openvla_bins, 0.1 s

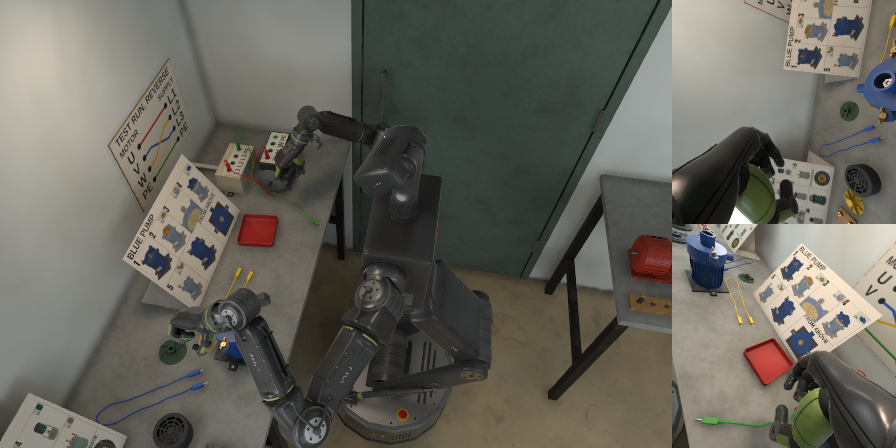R -146 -150 1684, 13 68 72, -92 36 -17, 10, tips 17 29 106, 18 65 108, 6 43 74, -10 41 66, -21 39 60. L -329 275 1122, -36 85 40, 75 51 -41, 8, tips 17 -30 106, 18 -64 108, 6 -43 75, -10 -40 66, -21 -39 60. Base. Camera 2220, -3 -61 -80

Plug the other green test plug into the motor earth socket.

138 142 137 120 126 119 27 128 128 128 128 128 128 128 128 128 128 128 128 128 128 128 128 128 128 128 128 128 21 128 128 128 128 128 128 128 128 128 128 128 128 128 128 128 128 128 128
